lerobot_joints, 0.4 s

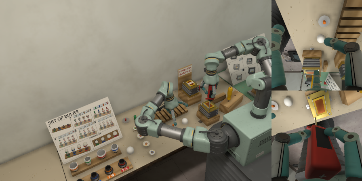R joints 120 22 -103 107 -92 99 7, 415 -58 275, -4 -2 -100, -74 -67 4, 39, tips 0 -23 144, 25 14 145, -27 15 145. L joints 86 43 -81 106 -118 105 59, 484 164 160, 0 -21 -98, 87 48 -11, 121, tips 0 27 146, 71 -41 147, -83 -48 140. Torso joints 347. Base. Camera -520 794 1344, 72 -28 -63, -44 -89 -12
{"right_j1.pos": 120.4, "right_j2.pos": 21.6, "right_j3.pos": -103.0, "right_j4.pos": 107.3, "right_j5.pos": -91.9, "right_j6.pos": 99.0, "right_j7.pos": 7.5, "right_grip.pos": 27, "right_thumb_x.pos": 0.0, "right_thumb_y.pos": -22.6, "right_thumb_z.pos": 144.4, "right_index_x.pos": 24.9, "right_index_y.pos": 13.5, "right_index_z.pos": 145.3, "right_middle_x.pos": -27.2, "right_middle_y.pos": 15.2, "right_middle_z.pos": 145.5, "left_j1.pos": 86.4, "left_j2.pos": 43.0, "left_j3.pos": -80.6, "left_j4.pos": 105.9, "left_j5.pos": -118.1, "left_j6.pos": 104.8, "left_j7.pos": 59.4, "left_grip.pos": 85, "left_thumb_x.pos": 0.0, "left_thumb_y.pos": 27.1, "left_thumb_z.pos": 146.5, "left_index_x.pos": 71.3, "left_index_y.pos": -40.8, "left_index_z.pos": 146.8, "left_middle_x.pos": -82.7, "left_middle_y.pos": -48.4, "left_middle_z.pos": 139.6, "t1.pos": 347.0, "forward.pos": 0.0, "left.pos": 0.0, "turn_left.pos": 0.0}

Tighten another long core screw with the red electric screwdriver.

{"right_j1.pos": 120.0, "right_j2.pos": 21.6, "right_j3.pos": -103.2, "right_j4.pos": 107.4, "right_j5.pos": -91.9, "right_j6.pos": 98.8, "right_j7.pos": 7.6, "right_grip.pos": 17, "right_thumb_x.pos": -1.0, "right_thumb_y.pos": -17.7, "right_thumb_z.pos": 142.4, "right_index_x.pos": -1.3, "right_index_y.pos": 9.2, "right_index_z.pos": 134.6, "right_middle_x.pos": 4.7, "right_middle_y.pos": 6.9, "right_middle_z.pos": 130.4, "left_j1.pos": 86.4, "left_j2.pos": 43.0, "left_j3.pos": -80.6, "left_j4.pos": 105.9, "left_j5.pos": -118.1, "left_j6.pos": 104.8, "left_j7.pos": 59.3, "left_grip.pos": 85, "left_thumb_x.pos": 0.0, "left_thumb_y.pos": 26.9, "left_thumb_z.pos": 146.4, "left_index_x.pos": 70.9, "left_index_y.pos": -41.2, "left_index_z.pos": 146.8, "left_middle_x.pos": -83.2, "left_middle_y.pos": -48.5, "left_middle_z.pos": 139.4, "t1.pos": 346.9, "forward.pos": 0.0, "left.pos": -0.1, "turn_left.pos": 0.0}
